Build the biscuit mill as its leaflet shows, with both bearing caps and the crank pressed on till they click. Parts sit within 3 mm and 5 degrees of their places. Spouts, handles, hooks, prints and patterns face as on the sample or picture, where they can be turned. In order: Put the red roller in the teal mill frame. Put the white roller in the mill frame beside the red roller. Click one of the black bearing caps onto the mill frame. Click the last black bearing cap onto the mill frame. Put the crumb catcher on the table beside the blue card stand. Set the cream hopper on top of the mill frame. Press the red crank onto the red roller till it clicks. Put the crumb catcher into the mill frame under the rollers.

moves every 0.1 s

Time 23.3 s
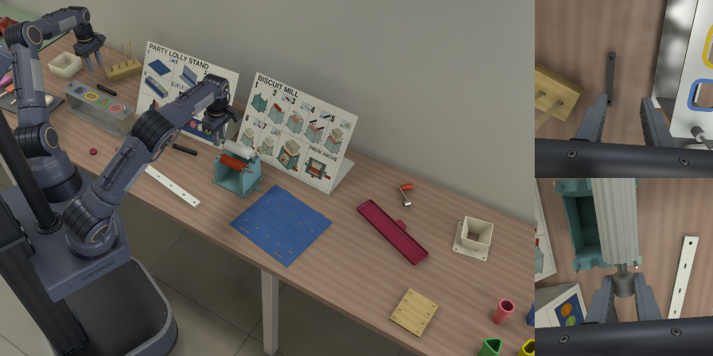C549 R456823574498600496446496416020e421746509 L324833693506600495446499416035e298751625

R500516539 L503548515505501505500
R500528526 L502545513504500504500
R500530510 L501534507503500503500
R500524502 L501525503
R500512498 L500512500
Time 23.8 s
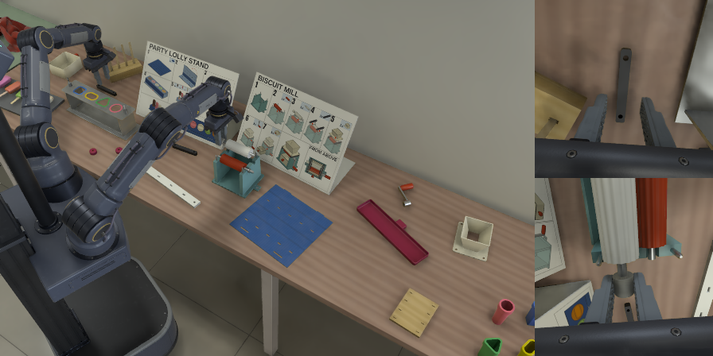C549 R456835587498600496446496416020e423756520 L325855699500600500445500416035e303760632

hold
hold
hold
L500506499
L500513499
L500517499
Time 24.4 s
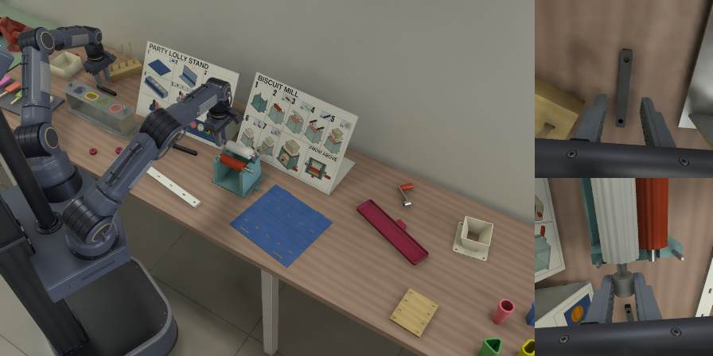C549 R456835586498600497446496416020e424756520 L325858699500600500445500416035e303762634

L500515499
L499513498
L499511498
L500506499
L500502499
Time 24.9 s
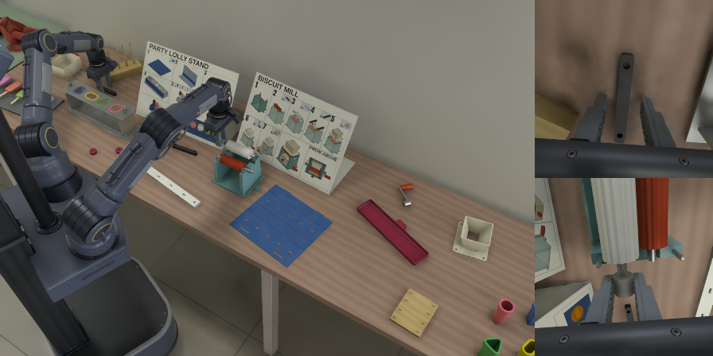C549 R456835586498600497446496416020e424756520 L325865699500600500445500416035e303765635

hold
L500499498500500500464
hold
hold
hold
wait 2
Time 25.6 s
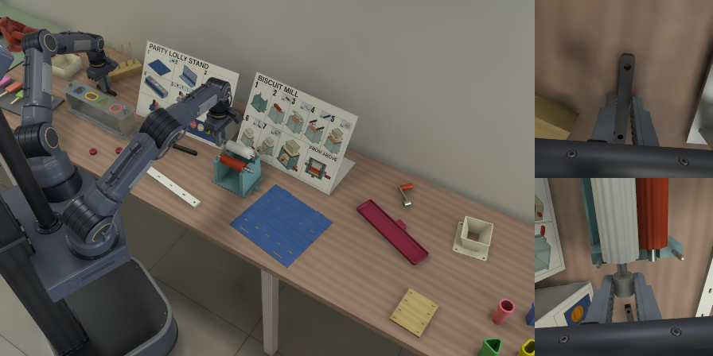C549 R456835586498600497446496416020e424756520 L325865699500600500445500416013e303765635

hold
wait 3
R499504499
R499508499
R500511499
R500510499
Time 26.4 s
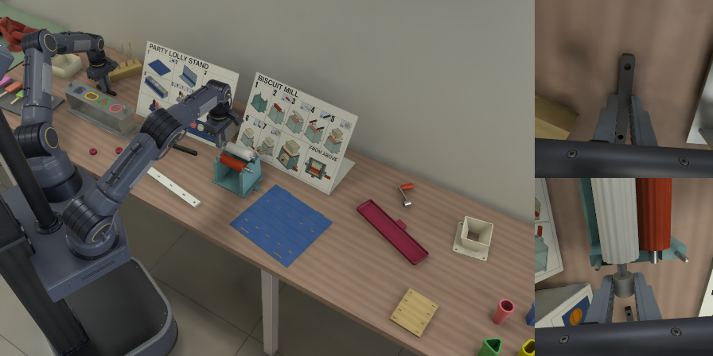C549 R456838587498600497446496416020e424757521 L325865699500600500445500416012e303765635

R500510499
R500510498
R500510498
R500509498
R500505499
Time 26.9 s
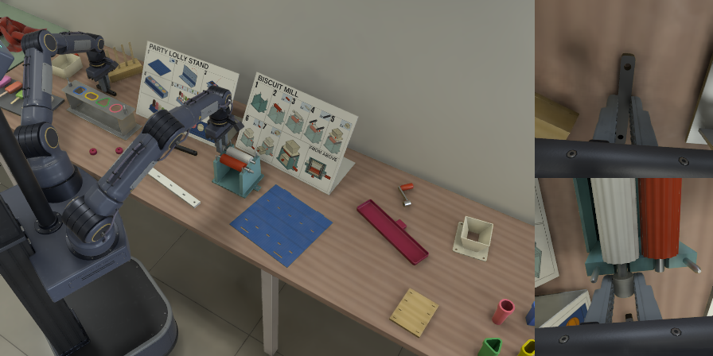C549 R456844587498600497446496416020e425759522 L325865699500600500445500416012e303765635

hold
hold
R499500499500500500513
hold
hold
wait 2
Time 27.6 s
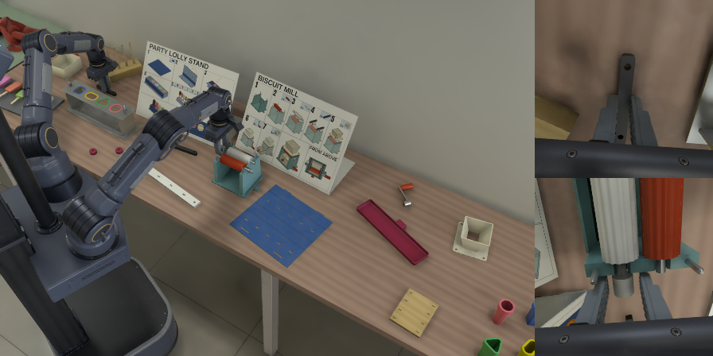C549 R456845587498600496446496416033e425759522 L325865699500600500445500416012e303766635

hold
R500493499 L499493499
R500483499 L499482499501499499500
R494476503501499500500e497494497 L499469499
R482476509501498500503e493493501 L499457499500498500500
